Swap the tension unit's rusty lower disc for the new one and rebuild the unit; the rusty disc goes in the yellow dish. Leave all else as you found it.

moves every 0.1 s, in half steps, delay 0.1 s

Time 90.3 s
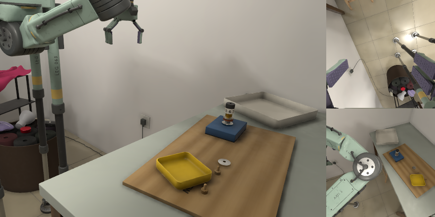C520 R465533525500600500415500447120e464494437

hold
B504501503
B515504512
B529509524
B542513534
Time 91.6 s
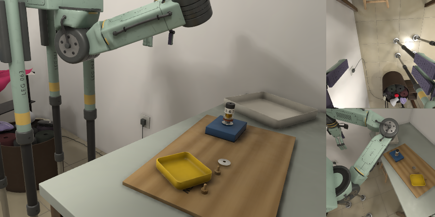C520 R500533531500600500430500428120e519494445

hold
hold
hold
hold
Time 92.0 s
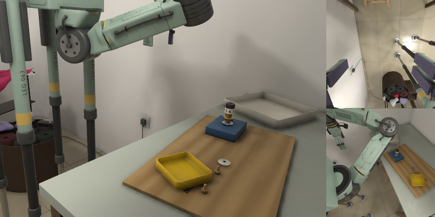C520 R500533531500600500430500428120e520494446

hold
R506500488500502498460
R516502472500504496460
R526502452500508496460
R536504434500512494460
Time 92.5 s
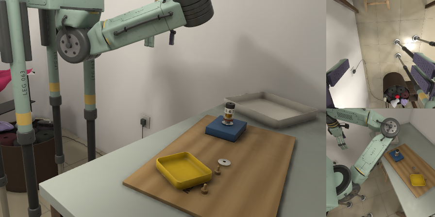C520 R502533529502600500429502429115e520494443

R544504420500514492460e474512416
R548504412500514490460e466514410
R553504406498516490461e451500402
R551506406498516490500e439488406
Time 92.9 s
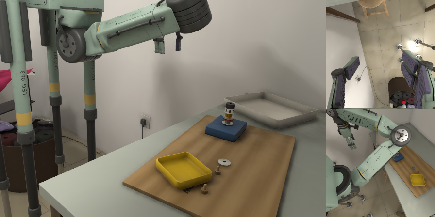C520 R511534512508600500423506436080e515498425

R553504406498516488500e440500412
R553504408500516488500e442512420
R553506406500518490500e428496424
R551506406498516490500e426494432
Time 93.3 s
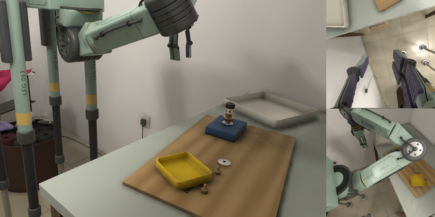C520 R522535492515599499417512446050e502498406

R551504408498516490500e438512442
R553504406500516490500e446528448
R553504408500516490500e446520454
R553506410498516488500e434494460
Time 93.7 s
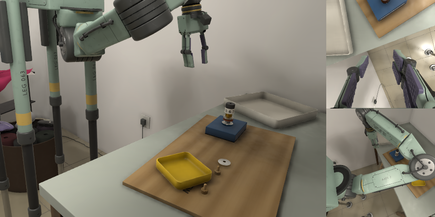C520 R532536472522598497412518456050e488501393

R548508414498514490500e438490468
R546508416500514492492e452506474
R542508428502516500500e476514484
R536508442504516510500e496510496
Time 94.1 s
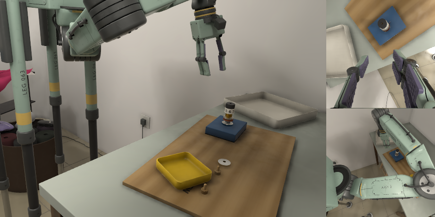C520 R543538453528596494409524466050e476501385

R530508452506518520500
R530510456508520524500
R530514454510520528500
R530518454510518528500e520494512
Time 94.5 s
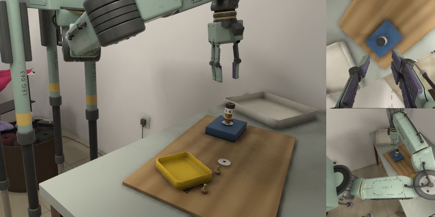C520 R550540442514599496403513480042e477503385

R522522466506514518500e510484510
R510522484502506506500e500486504
R504514496500502502500e500494502
hold
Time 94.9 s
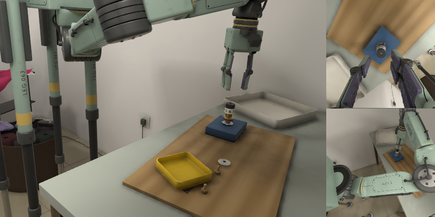C520 R555544435500600500401500489042e480502387

R500500500
hold
hold
hold
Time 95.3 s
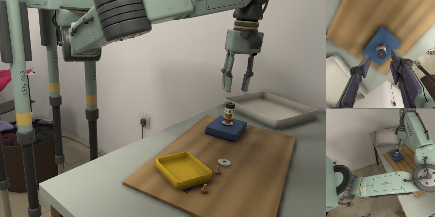C520 R555545434500600500401500490042e480502387

R498512508500500500497
R494526514
R496544510500502500500
R500554504500504500500e498522492
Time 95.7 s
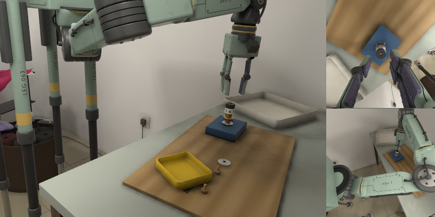C520 R554548436500600500401500490039e480503387

R500552500e498518494
R500536500500500500474
R500518500
R500506500500496498500
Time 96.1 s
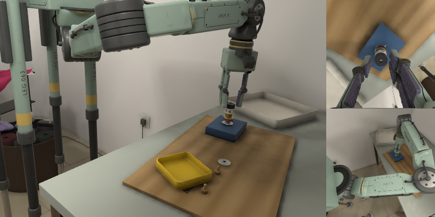C520 R554558436499600500400499491033e480507386

hold
hold
R500498500500472500500
R500498500500442500500
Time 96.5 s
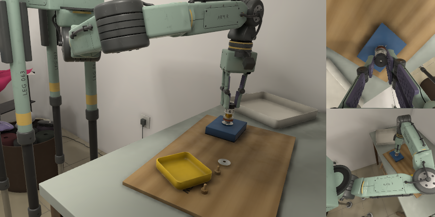C520 R554558436500600500401500490024e480508386

R500498500500416500500e504516498
R500498500500396500500
R500498500500390500500e506518500
R500498500500386502500
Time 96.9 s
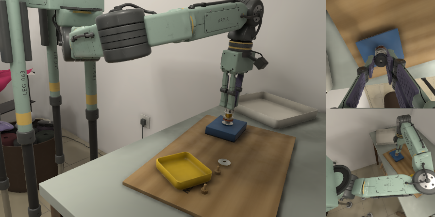C520 R554558436500600500429500430024e481512385

R500498500500386502500e500498500
R500496500500386500500e494480500
R500494500500388500500
R500494500500396500500e502506500
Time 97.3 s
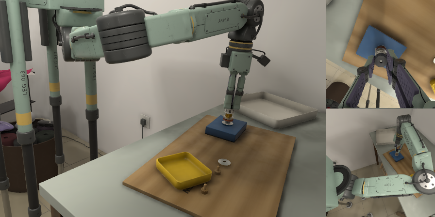C520 R554558436500600500504500400024e481512385

R500494500500432500500
hold
R500494500500496500500
hold
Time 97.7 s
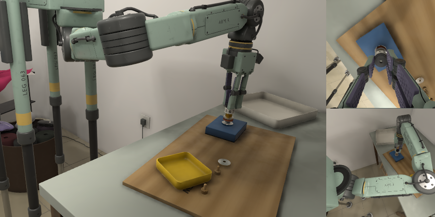C520 R554558436500600500543500410024e481513385

R500494500500500500510
R500496500500504500508
R500502500500514500500
R500506500500550500500
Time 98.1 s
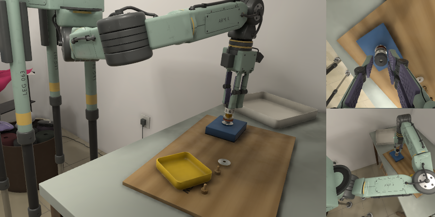C520 R554557436500600500541500409032e481513385

R500504500500588500500e492486498
R500500500500608500500
R500500500500610500500e494476502
R500500500500612500500
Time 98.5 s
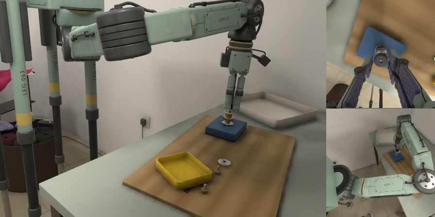C520 R554558436500600500479500402032e481511385

R500500500500610500500e494472504
R500500498500612500500
R502498498500612500500e494474504
R500500498500610500500
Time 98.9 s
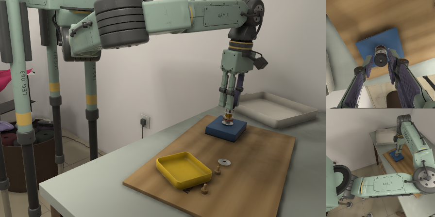C520 R554558436500600500414500449032e480506386

R500500500500610500500e492470506
R500500500500610500500
R500498500498612500500e492468508
R500500500500612500500e498492502
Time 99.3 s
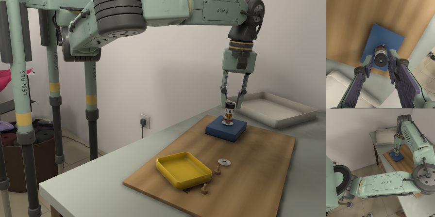C520 R554558436500600500404500528032e478500387

R500500500500610500500
R500500498500612500500e498496500
R498500498498614500500e500504498
R498500500500610500500
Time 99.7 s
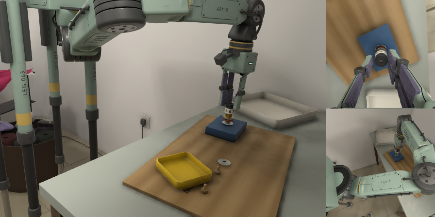C520 R554558436500600500455500589032e478498388

R500500502500608500500e500504498
R500500500500612500500e500504498
R500500500500614500500
R500500500500612500500e500506498
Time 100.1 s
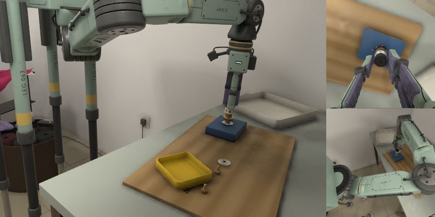C520 R554558436500600500534500594032e478499387

R500500500500612500500
R500500500500610500500
R500500500498610500500e500500500
R500500502500612500500
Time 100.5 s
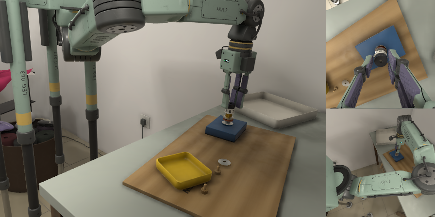C520 R554558436500600500592500539032e477498387

R500500502500610500500
R500500500500610500500e498490502
R500498502500602498481e498502498
R500500500500570500500
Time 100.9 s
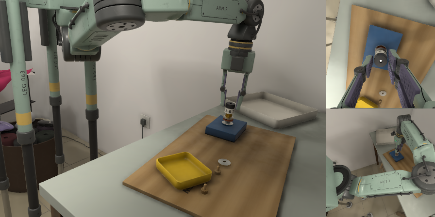C520 R554558436500600500592500460032e478497388

R500500500500524500500
R500500500500464500500
R500500500500414500500
R500500500500392500500e506530492
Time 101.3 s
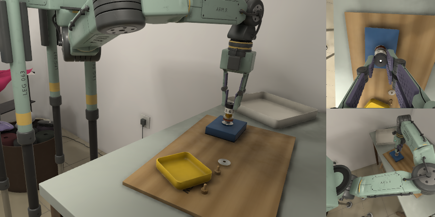C520 R554558436500600500591500459024e478498387

R500500500500386500500
R500500500500386500500e504526494
R500500500500386500500
R500500500500388502500e506524496
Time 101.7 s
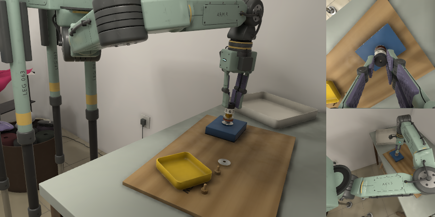C520 R554558436500600500592500540024e479505386

R500500500500388502500
R500500498500386500500e506522498
R500500498500388500500
R500500498500388500500e506518500
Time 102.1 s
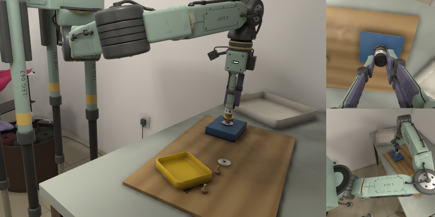C520 R554558436500600500533500594024e480510385

R500500500500388500500
R500500500500388500500e500492502
R502500500500386500500e498484502
R502500498500386500500
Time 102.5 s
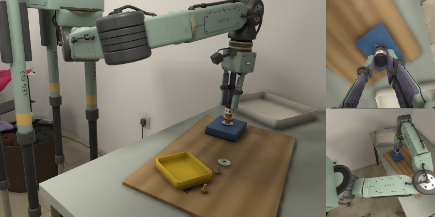C520 R554558436500600500453500588024e481513385

R502500498500390500500e506516500
R502500500500386500500e502496502
R502500500500386500500e498484502
R502500500500390500500
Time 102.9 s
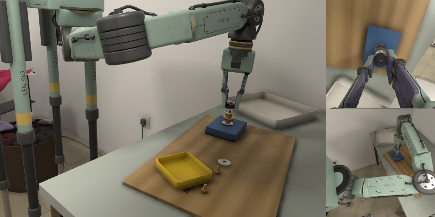C520 R554558436500600500403500524024e481513385

R502500500500390500500e504512500
R502500500500386500500e498494500
R502500500500386500500e498484502
R502500500500388500500
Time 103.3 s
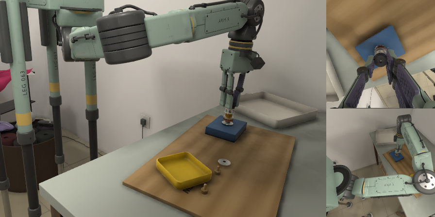C520 R554558436500600500416500446024e481512385

R500500500500388500500e504512500
R500498502500388500500e498494500
R500498502500388500500e494482500
R500496500500388500500
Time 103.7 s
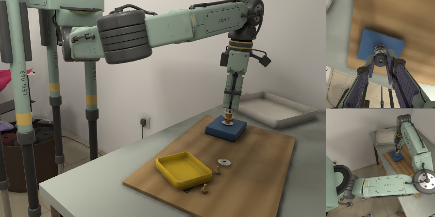C520 R554558436500600500483500401024e481512385

R500496500500396500500e504512500
R500494502500434500500
R500494502500476500500
hold
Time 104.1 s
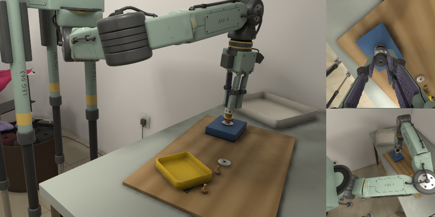C520 R554558436500600500541500409024e481513385

hold
R500498500500504500510
R500500500502514500508
R500502500500550500500
